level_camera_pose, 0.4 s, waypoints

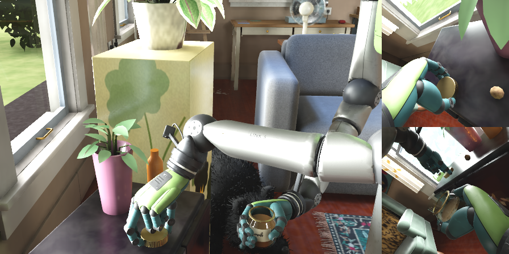R 147 485 650, -18 3 -98, -98 -1 18, 25, tips 16 28 122, 20 72 123, 4 64 123, -12 67 120, -27 86 110. L -74 465 630, 1 100 -2, 85 0 52, 45, tips 14 -16 124, 23 -75 126, 7 -77 125, -10 -43 56, -22 -42 51. Camera 492, 0 36 93, 100 0 0
R537621412482503402402499518025t500500500i500500500m500500500r500500500l500500500 L481616407501600498585500552045t500500500i500500500m500500500r500500500l500500500

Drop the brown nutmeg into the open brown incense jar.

R537621413482503402402499518010t504532488i500481496m500496499r500496499l500502499 L480620408500600499587501549030t506454483i497524493m500523492l501501501
